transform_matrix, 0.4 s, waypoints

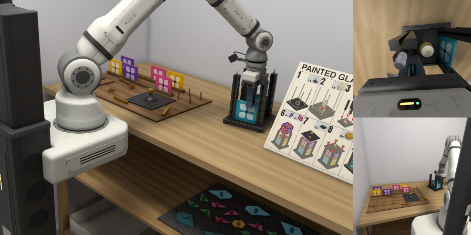R 576 -271 92, 0 0 -100, 98 22 0, 16. Base. Camera -669 -1005 626, 70 60 -39, 67 -74 6
matrix: -0.222 0.975 -0.003 0.576 0.975 0.222 0.004 -0.271 0.004 -0.002 -1.000 0.092; gripper: 0.016
base: 0.000 0.000 0.000

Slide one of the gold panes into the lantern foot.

matrix: -0.218 0.976 0.000 0.577 0.976 0.218 0.003 -0.259 0.003 0.000 -1.000 0.226
